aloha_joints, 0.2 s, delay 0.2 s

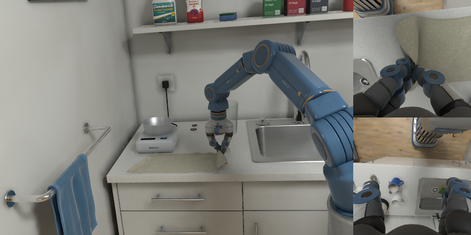R joints -21 -2 -10 105 -20 82 -75, 357 -221 1279, 0 0 -100, 0 100 0, 115, tips 0 -72 116, 15 70 117, -15 70 117. L joints 8 54 -42 68 20 57 -135, 517 468 977, 0 -2 -100, 3 100 -2, 0, tips 0 7 116, 16 -7 119, -17 -7 119. Torso joints 261. Camera -790 423 1514, 94 15 -30, 13 -99 -8
[0.141, 0.936, -0.740, 1.190, 0.356, 0.989, -2.350, 0.00, 0.000, 0.007, 0.116, 0.016, -0.007, 0.119, -0.017, -0.007, 0.119, -0.366, -0.032, -0.178, 1.829, -0.353, 1.423, -1.315, 1.00, 0.000, -0.072, 0.116, 0.015, 0.070, 0.117, -0.015, 0.070, 0.117, 0.261]

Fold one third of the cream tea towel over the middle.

[0.232, 0.953, -0.764, 0.996, 0.374, 1.144, -2.391, 0.00, 0.000, 0.001, 0.113, 0.015, -0.003, 0.117, -0.015, -0.002, 0.117, -0.366, -0.033, -0.178, 1.829, -0.353, 1.423, -1.316, 1.00, 0.000, -0.072, 0.116, 0.015, 0.070, 0.117, -0.015, 0.070, 0.117, 0.261]
